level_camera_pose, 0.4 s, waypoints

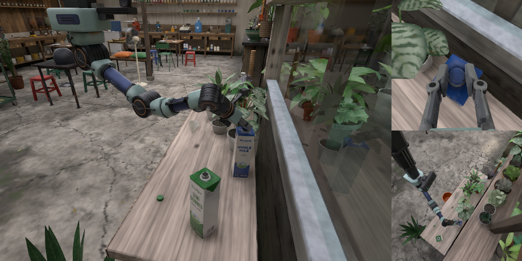R 203 391 760, 66 64 39, 50 0 -86, 26. Base. Camera 1449, 0 48 88, 100 -1 0
R551598440566564539550500414026 B500500500

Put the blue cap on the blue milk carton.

R550599440576565505507500400016
